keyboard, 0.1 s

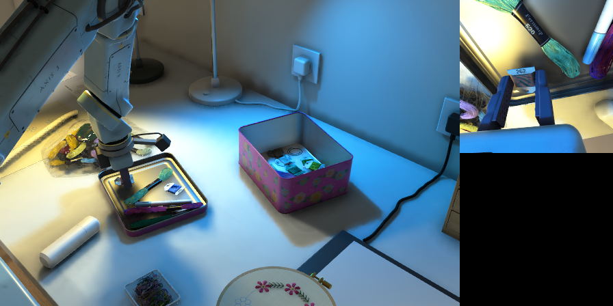R -228 657 831, 6 100 5, 35 3 -94, 30. Camera 684, -1 58 82, 100 2 0

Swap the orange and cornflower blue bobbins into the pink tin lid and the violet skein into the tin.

> f3 z10
